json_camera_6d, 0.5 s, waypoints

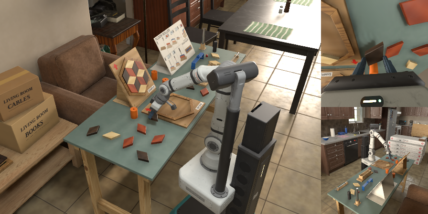R -47 40 1794, -36 63 69, -43 54 -72, 50. Base. Camera 1179, 0 -80 -60
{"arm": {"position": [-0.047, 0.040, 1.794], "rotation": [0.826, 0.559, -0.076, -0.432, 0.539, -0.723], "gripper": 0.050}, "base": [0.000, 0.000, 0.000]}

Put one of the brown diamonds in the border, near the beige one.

{"arm": {"position": [0.006, -0.015, 1.883], "rotation": [0.792, 0.597, -0.129, -0.503, 0.518, -0.691], "gripper": 0.040}, "base": [0.000, 0.000, 0.000]}
